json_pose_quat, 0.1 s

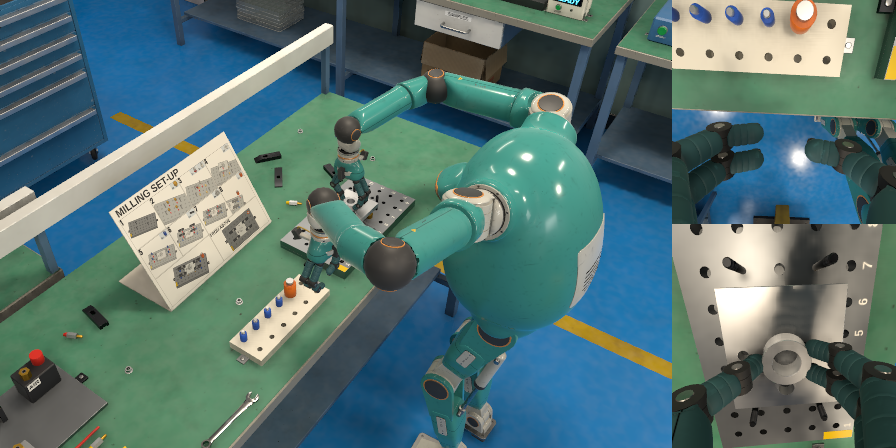R 440 56 97, -6 -1 -100, -100 -1 6, 33, tips 0 -25 145, 12 26 146, -12 25 146. L 281 403 160, 0 0 -100, 1 -100 0, 31, tips 0 25 129, 12 -23 131, -12 -23 131. Base. Camera -370 1297 1311, 43 -62 -66, -82 -58 1
{"right": {"position": [0.440, 0.056, 0.097], "rotation": [0.021, 0.711, -0.702, -0.018], "gripper": 0.033, "thumb": [0.000, -0.025, 0.145], "index": [0.012, 0.026, 0.146], "middle": [-0.012, 0.025, 0.146]}, "left": {"position": [0.281, 0.403, 0.160], "rotation": [0.001, -1.000, -0.003, 0.000], "gripper": 0.031, "thumb": [0.000, 0.025, 0.129], "index": [0.012, -0.023, 0.131], "middle": [-0.012, -0.023, 0.131]}, "base": [0.000, 0.000, 0.000]}

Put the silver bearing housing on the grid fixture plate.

{"right": {"position": [0.440, 0.056, 0.095], "gripper": 0.018, "thumb": [0.000, -0.003, 0.137], "index": [0.012, 0.006, 0.140], "middle": [-0.012, 0.007, 0.141]}, "left": {"thumb": [0.000, 0.025, 0.130]}}
